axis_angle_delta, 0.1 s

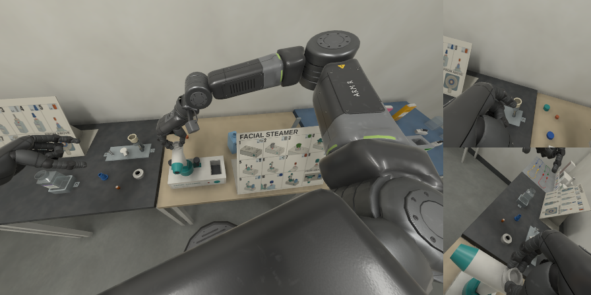R 411 1 271, 0 1 -100, 28 96 1, 18, tips 15 29 123, 24 60 126, 6 64 124, -10 40 63, -21 39 57. L 404 238 369, 18 -69 -70, -97 -25 0, 54, tips 16 0 125, 15 -93 126, 6 -44 74, -10 -40 66, -22 -39 59. Base. Head -23 54. Camera 59 -26 691, 53 -23 -81, -39 -92 0

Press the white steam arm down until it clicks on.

right position: 0.1 0.0 -0.3; rotation: -0.78 0.24 0.58 0.4; gripper: 0.3; thumb: 0.3 2.7 -1.1; index: -0.4 -1.9 -0.8; middle: 0.0 -1.1 -0.5; ring: 0.0 0.0 -0.2; little: 0.0 0.0 -0.2
left position: 0.0 0.0 0.0; gripper: 5.4; thumb: 0.0 0.0 0.0; index: 0.0 0.0 0.0; middle: 0.0 0.0 0.0; ring: 0.0 0.0 -0.1; little: 0.0 0.0 0.0
base: 0.0 0.0 0.0
head: 0.0 -0.1
